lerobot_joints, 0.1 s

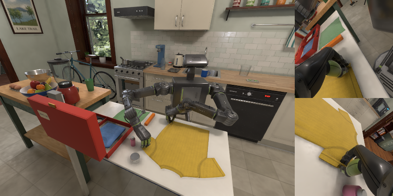R joints 67 74 -65 92 107 -63 -41, 481 -365 816, 2 1 -100, 61 79 2, 6, tips 15 35 124, 21 56 125, 4 56 125, -13 48 121, -28 53 109. L joints 74 1 -81 112 79 -66 -1, 223 -169 816, 0 -1 -100, 34 94 -1, 0, tips 15 -36 125, 22 -51 126, 4 -49 126, -13 -47 122, -28 -50 110. Torso joints 269. Base. Camera 1113 -336 1469, -89 -3 -45, -3 100 1
{"right_j1.pos": 67.4, "right_j2.pos": 74.1, "right_j3.pos": -65.0, "right_j4.pos": 91.9, "right_j5.pos": 107.5, "right_j6.pos": -63.1, "right_j7.pos": -41.1, "right_grip.pos": 6, "right_thumb_x.pos": 14.8, "right_thumb_y.pos": 34.8, "right_thumb_z.pos": 124.1, "right_index_x.pos": 20.9, "right_index_y.pos": 56.0, "right_index_z.pos": 125.2, "right_middle_x.pos": 4.2, "right_middle_y.pos": 55.9, "right_middle_z.pos": 125.1, "right_ring_x.pos": -12.5, "right_ring_y.pos": 47.9, "right_ring_z.pos": 121.4, "right_little_x.pos": -28.1, "right_little_y.pos": 53.2, "right_little_z.pos": 109.3, "left_j1.pos": 74.3, "left_j2.pos": 0.9, "left_j3.pos": -80.9, "left_j4.pos": 112.5, "left_j5.pos": 78.9, "left_j6.pos": -66.3, "left_j7.pos": -0.8, "left_grip.pos": 0, "left_thumb_x.pos": 14.9, "left_thumb_y.pos": -35.6, "left_thumb_z.pos": 125.4, "left_index_x.pos": 21.6, "left_index_y.pos": -51.2, "left_index_z.pos": 125.9, "left_middle_x.pos": 3.9, "left_middle_y.pos": -49.2, "left_middle_z.pos": 126.4, "left_ring_x.pos": -12.6, "left_ring_y.pos": -47.3, "left_ring_z.pos": 122.2, "left_little_x.pos": -28.0, "left_little_y.pos": -49.6, "left_little_z.pos": 109.5, "t1.pos": 269.2, "forward.pos": 0.0, "left.pos": 0.0, "turn_left.pos": 0.0}

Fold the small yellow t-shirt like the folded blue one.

{"right_j1.pos": 67.3, "right_j2.pos": 74.0, "right_j3.pos": -65.1, "right_j4.pos": 91.9, "right_j5.pos": 107.5, "right_j6.pos": -62.9, "right_j7.pos": -41.2, "right_grip.pos": 0, "right_thumb_x.pos": 14.8, "right_thumb_y.pos": 38.8, "right_thumb_z.pos": 124.1, "right_index_x.pos": 21.0, "right_index_y.pos": 51.0, "right_index_z.pos": 125.2, "right_middle_x.pos": 4.2, "right_middle_y.pos": 50.9, "right_middle_z.pos": 125.1, "right_ring_x.pos": -12.5, "right_ring_y.pos": 47.2, "right_ring_z.pos": 121.1, "right_little_x.pos": -27.1, "right_little_y.pos": 49.2, "right_little_z.pos": 109.3, "left_j1.pos": 74.0, "left_j2.pos": 1.0, "left_j3.pos": -81.1, "left_j4.pos": 112.4, "left_j5.pos": 78.8, "left_j6.pos": -66.2, "left_j7.pos": -1.0, "left_grip.pos": 0, "left_thumb_x.pos": 18.9, "left_thumb_y.pos": -71.6, "left_thumb_z.pos": 108.4, "left_index_x.pos": 18.6, "left_index_y.pos": -31.2, "left_index_z.pos": 116.9, "left_middle_x.pos": 4.9, "left_middle_y.pos": -39.2, "left_middle_z.pos": 120.4, "left_ring_x.pos": -12.5, "left_ring_y.pos": -46.8, "left_ring_z.pos": 122.1, "left_little_x.pos": -28.0, "left_little_y.pos": -49.5, "left_little_z.pos": 109.4, "t1.pos": 269.0, "forward.pos": 0.0, "left.pos": -0.1, "turn_left.pos": 0.0}
